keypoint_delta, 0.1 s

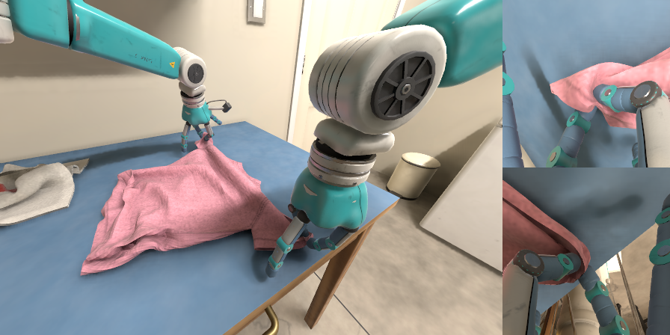R 92 227 155, 0 100 0, 52 0 -86, 0, tips 0 -15 121, 81 0 120, 0 -2 122, -76 0 122. L -164 204 531, -7 92 38, 80 28 -53, 0, tips 0 17 121, 85 0 117, 0 4 122, -76 0 122. Base. Head 3 32. Camera 254, 0 52 85, 100 0 0

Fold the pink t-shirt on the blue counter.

R514500509499500499499500499t500522485i505500497m500469468r500500500 L513500505502501500496497505t500477485i501500500m500532467r500500500 E499500
